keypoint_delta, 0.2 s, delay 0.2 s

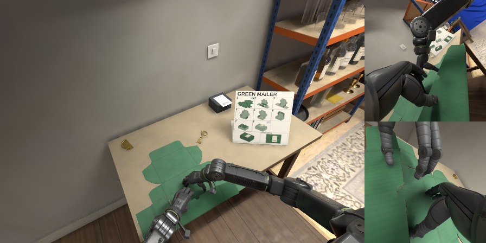R -5 880 468, -2 100 1, -97 -2 25, 81, tips 11 -9 103, 18 89 104, 3 93 104, -11 90 102, -24 88 86. L -34 830 382, 22 88 43, -38 48 -79, 50, tips 17 -10 104, 18 -72 105, 3 -72 105, -10 -73 102, -23 -74 92. Base. Camera 1672, -5 68 73, 100 8 0

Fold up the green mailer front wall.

R498510504497499498511503493t503503501i500500500m502498502r500500500l500500500 L508482459498502497503494507t489503500i500498499m500498500r500498500l501498500 B500500499
